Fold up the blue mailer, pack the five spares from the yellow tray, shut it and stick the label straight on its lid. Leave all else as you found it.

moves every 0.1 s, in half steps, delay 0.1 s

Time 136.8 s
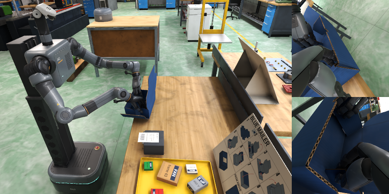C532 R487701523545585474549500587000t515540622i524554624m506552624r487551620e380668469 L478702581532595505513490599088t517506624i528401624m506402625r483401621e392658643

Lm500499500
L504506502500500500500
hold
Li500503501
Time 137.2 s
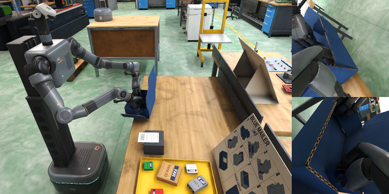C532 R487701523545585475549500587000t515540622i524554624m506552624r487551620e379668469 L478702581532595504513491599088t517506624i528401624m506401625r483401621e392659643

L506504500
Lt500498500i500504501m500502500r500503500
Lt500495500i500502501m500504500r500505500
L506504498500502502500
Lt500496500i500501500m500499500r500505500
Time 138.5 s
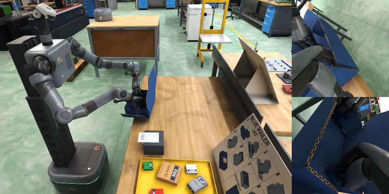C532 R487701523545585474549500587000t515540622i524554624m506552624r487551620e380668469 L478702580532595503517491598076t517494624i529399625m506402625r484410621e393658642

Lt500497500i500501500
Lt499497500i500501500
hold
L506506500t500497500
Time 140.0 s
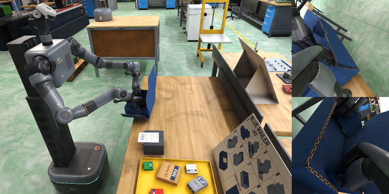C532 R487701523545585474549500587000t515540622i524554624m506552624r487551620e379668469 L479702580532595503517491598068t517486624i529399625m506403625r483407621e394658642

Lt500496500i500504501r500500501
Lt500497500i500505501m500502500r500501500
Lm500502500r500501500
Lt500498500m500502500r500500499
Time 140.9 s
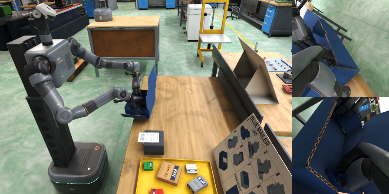C532 R487701523545585475549500587000t515540622i524554624m506552624r487551620e379668469 L479702580532595503517491598058t517480623i528404625m506407625r483409621e394658642

Li500504501m500502500
Lt500499500i500504500r500501500
Li500504500
Lt500499500m500502500
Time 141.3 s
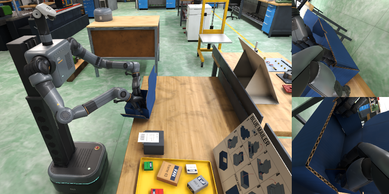C532 R487701523545585475549500587000t515540622i524554624m506552624r487551620e379668469 L478702580532595503517491598055t517479623i528406625m506408625r484410621e393658642

Lt500498499i500504500r500501500
hold
Li500504500m500502499
Lt500499500m500502500r500501500
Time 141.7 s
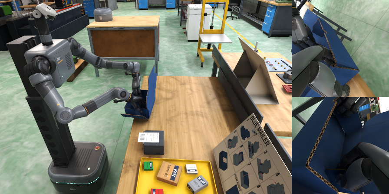C532 R487701523545585475549500587000t515540622i524554624m506552624r487551620e379668469 L478702580532595503517491598052t517477623i528407625m506409625r484410621e393658642

Li500504500
Lt500499500m500502500
Lt500499500i500504500r500501500
L506504498t500499500m500502500
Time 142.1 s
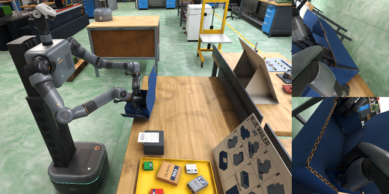C532 R487701523545585475549500587000t515540622i524554624m506552624r487551620e379668469 L478702580532595503517491598050t517476623i528408625m506411625r484411621e393658642

L504504496t500498500m500502500
L504504494i500504500r500501500
L505504492m500502500
L505504492t500499500i500504501
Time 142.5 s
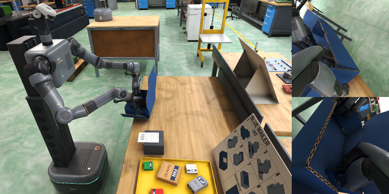C532 R487701523545585474549500587000t515540622i524554624m506552624r487551620e380668469 L478702579532595503517491598046t518474623i527410624m506412624r484412621e394658642

L504504494t500498500m500502500r500501500
L504504496i500503500
hold
Li500502500m500501500r500501500
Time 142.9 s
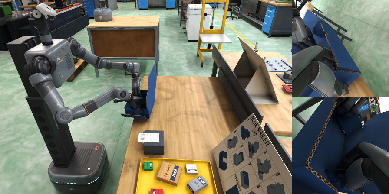C532 R487701523545585474549500587000t515540622i524554624m506552624r487551620e380668469 L478702577532595503517491598042t518473623i527413625m506414625r484413621e394659641

Lt500499500i500503500m500502500
L506506502
Lt500498500r500501500
L508504505i500503500m500501500
L508504507m500501500
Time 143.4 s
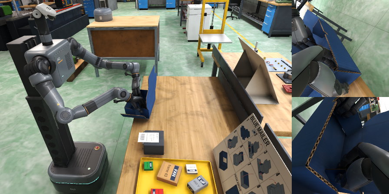C532 R487701523545585474549500587000t515540622i524554624m506552624r487551620e380668469 L478702578532595503517491598040t518471623i527414625m506416625r484414621e394658641

L508504507t500499500i500503500r500501500
L506504506i500504500m500502500
L506504504
L506504504t499499500r500501500
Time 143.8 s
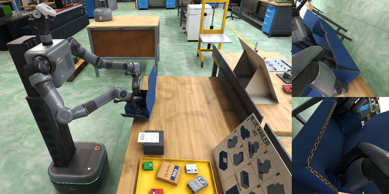C532 R487701523545585475549500587000t515540622i524554624m506552624r487551620e379668469 L478702579532595503517491598038t518470623i527414625m506416625r484415621e394658642

L508504505
L508504505t500499500
L506504504i500504500m500502500r500501500
hold
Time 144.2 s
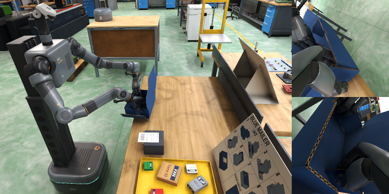C532 R487701523545585475549500587000t515540622i524554624m506552624r487551620e379668469 L479702580532595503517491598037t517469623i527415625m506417625r484416621e394658642

Lt500499500
Lr500501500
hold
hold
Lm500502500r500501500
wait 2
Lt500499500i500503500r500501500
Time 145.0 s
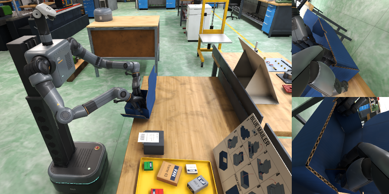C532 R487701523545585475549500587000t515540622i524554624m506552624r487551620e379668469 L478702580532595503517491598034t517468623i527416625m506418625r484418621e394658642

hold
Li500503500
Lr500501500
L506504498i500503500m500502500
L504504496
L504504494i500503500r500501500
L504504494t500499500i500503500m500502500
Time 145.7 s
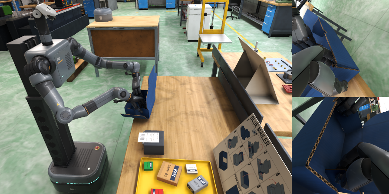C532 R487701523545585474549500587000t515540622i524554624m506552624r487551620e380668469 L478702579532595503517491598033t518467623i527417625m506419625r484419621e394658642

L504504494i500503500
Li500503500m500502500r500501500
Lt500499499i500503499m500502499
Lt500498499
Li500503500r500501500
L506504502t500497500m500502500
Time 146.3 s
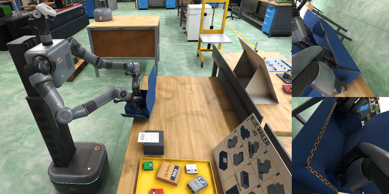C532 R487701523545585475549500587000t515540622i524554624m506552624r487551620e380668469 L478702578532595503517491598029t518466622i527419624m506421624r484420621e394658642

Lt500497499i500504500r500501500
L506504504t500496499i500504500r500502500
Lt500495499i500505500m500503500
L506504502t500495499i500506500r500502500
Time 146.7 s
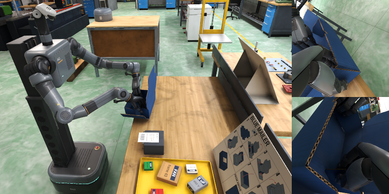C532 R487701523545585475549500587000t515540622i524554624m506552624r487551620e380668469 L478702579532595503517491598026t517464622i527420625m506422625r485421621e394658642

L506504502t501494498i500506499m500504499r500502500
L506504502t501493498i500507499m500504499r500502500
L506504502t501493498i500507499m500504499r500502499
Lt501492497m500504499r500503499
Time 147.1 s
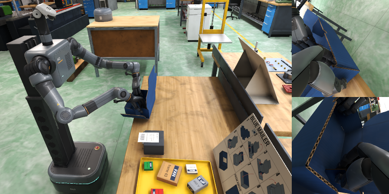C532 R487701523545585474549500587000t515540622i524554624m506552624r487550620e379668469 L479702579532595503517491598019t518461621i526424624m506425624r485424621e394658642

Lt501492497i500506499m500504499
Lt501491497i500506499
Lt501490497i500506499m500503500r500502500
Lt501489496i500506499m500503499
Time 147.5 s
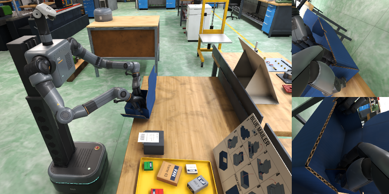C532 R487701523545585474549500587000t515540622i524554624m506552624r487550620e380668469 L479702580532595503517491598014t518458621i526428624m506428623r485426620e394658642

Lt501488496i500507499m500504500
Lt501488495i500507499m500504499r500502500
Lt502487495i500507499m500504500
Lt502485494i500507498m500504499r500502500
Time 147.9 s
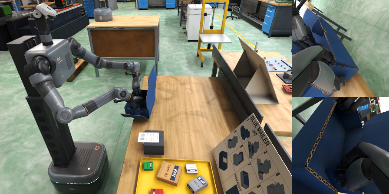C532 R487701523545585474549500587000t515540622i524554624m506552624r487550620e380668469 L479702580532595504516491598008t517456620i526432624m506431623r485428620e393658642

Lt502484493i500507498m500504499r500502500
Lt502483493i500507498m500504499r500502500
Lt503483492m500504499r500502500
L503502490t503482492i500508498m500505499r500502500
Lt503481491i500509498r500502500
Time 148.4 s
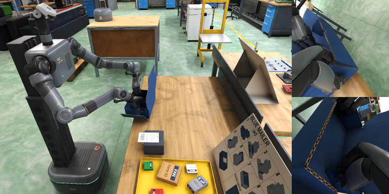C532 R487701523545585474549500587000t515540622i524554624m506552624r487550620e380668469 L479702581532595504516491598005t517455621i525434623m506433623r486432620e393658642

L503502488t503480490m500506498r500503500
L503502486t504478489i499510497
Lt504477488m500506498r500503500
L503502486t504476487i499510497
Lt504475487i499511497r500503499
Lt504474486m500506498r500504499
L503502486t505473486
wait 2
R496524496t504522491i499488495m500493497r500499500 L503504492t505473485
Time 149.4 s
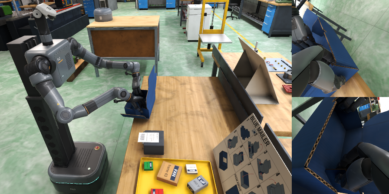C532 R487701523545585474549500587000t515540622i524554624m506552624r487550620e380668469 L479702580532595504516490598004t517455621i525435623m506434623r486434620e394658642

R496508496t501505498i500497499m500498499 L502504496
R496492498t500499500i500501500m500501500r500501500
R494472502500500504500t500499500i500502500
R487444507t500499500i500502500m500502500r500502500
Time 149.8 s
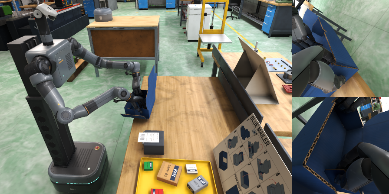C532 R486699522543587474549502587001t515537623i524555624m506553624r487551620e380667468 L479702580531595503517491598004t517455621i525435624m506434624r486434621e393658642

R481428513502496506500t500499500i500502500m500502500r500503500 Lt505474486
R482436525507490516500t500494499i501507500m500509499r499508500
R490450535510486527500t501488500i501513500m500514500r499514500
R493464544512482531500t501484500i502517500m500515500r498518501 L502504502t504476487i499513496
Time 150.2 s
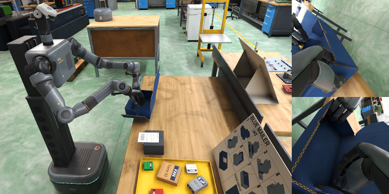C532 R482686527537591479545503589009t515534623i525560624m506559624r486557620e386663467 L479702579532595503517491598004t517454621i525433624m506433624r486433621e393658642

R495468548512482531500t501482501i502518501m500517501r498519501
R502474556512482531500t501485501i501515501m500516501
R512482567512484531500i501508500m500511500r499511500
R527496582512486529500t500495500
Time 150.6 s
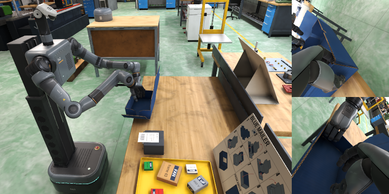C532 R481680538517598490532504595050t517514624i527581625m506580625r485578621e398656475 L479702580531595503517491598004t517454621i525433624m506433624r486433621e393658642

R538506595510488525500
R540512597509490521500e561444582
R538512589507492516500e557428570
R532510566505494512500e546430555
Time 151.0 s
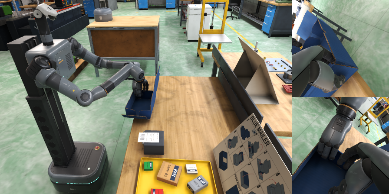C532 R487681558499600498522503597055t517511624i527582624m506583624r484583621e412644492 L479702580531595503517491598004t517453621i525433624m506433624r486433621e393658642

R525506544505496508500e529448548 L500504500
R512506523 Lr500505498
hold
hold
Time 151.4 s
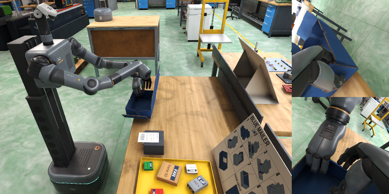C532 R491683567493600500519501598055t517511624i527582624m506583624r484583621e416637498 L479702580531595503517491598004t517453621i525433624m506433624r486434620e393658642

R502500498
hold
hold
hold
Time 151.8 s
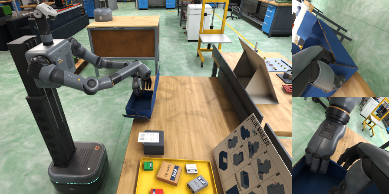C532 R491682567494600500520501598055t517511624i527582624m506583624r484583621e416637498 L479702580531595503517491598004t517454621i525433624m506433624r486434620e393658642

hold
R498500500
R496498500
R496498498
hold
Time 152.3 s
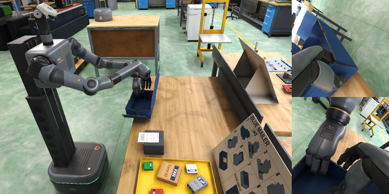C532 R491682566494600500520501598055t517511624i527582624m506583624r484583621e415637497 L479702580531595503517491598004t517454621i525433624m506433624r486434620e393658642

hold
hold
R504512500500498498500 Lt504480490i500511497m500506499
R508522501500498496500 Lt503487494i500507498m500503499r500503499
R506526500500498496500 Lt502494498i501503499m500501500r500502499
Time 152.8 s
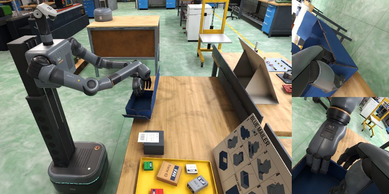C532 R491684566495600500519501598055t517511624i527582624m506583624r484583621e415638498 L479702580531595503517491598004t517454621i525433624m506433624r486434620e393658642

R502524500 Lt501497499i501501500m499500500
R500522500 Lt501499500i501500500m499500500r500501500
R500522500 Lt501500500i501499500r500499500
R500522500 Li501499500
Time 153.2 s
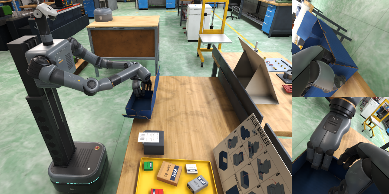C532 R492688566496600500518500598055t517511624i527582624m506582624r484583621e415639499 L479702580531595503517491598007t518456622i525432624m506432624r486433620e393658642

R500526500m500502501 Lt500501500r500499500
R500530500m500503501 Lr500499501
R500534498m500503502 Lt500499500i500499500
R498534496m500502502
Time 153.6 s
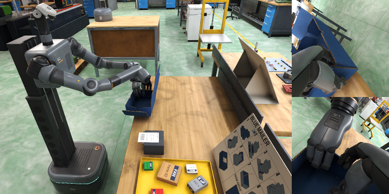C532 R492690567498600503518498598055t517511624i527582624m506583624r484583621e414639499 L479702580532595503517491598011t517459623i526431624m506432624r486432621e393658642

Rm500501502
Lm500499500r500501500
Rm500499501 Lt500497499
hold
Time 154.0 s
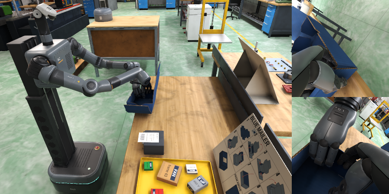C532 R492695566497600502518499598056t517510624i527582624m506584625r484583621e414640500 L479703580531595503517491598013t517460623i526429624m506432624r486432621e393658642

hold
Rm500501499 Lt500498499
R502500500
R502506500
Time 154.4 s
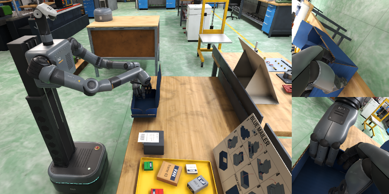C532 R492694566496600500518500598055t517510624i527582624m506582625r484583621e414640501 L479703580531595504517491598014t518461623i526428624m506431624r486433621e393658642

R500508500 Lt499498500i500501500
R498512502
R498512502
R500512500 Lt499498499
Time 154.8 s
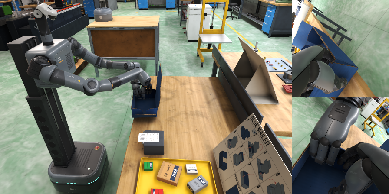C532 R492696566496600501518500598055t517510624i527582624m506583625r484583621e414640501 L479703580531595503517491598015t518462624i526428624m506431624r486433621e393658642

R500510500m500502500
R500506500
hold
hold
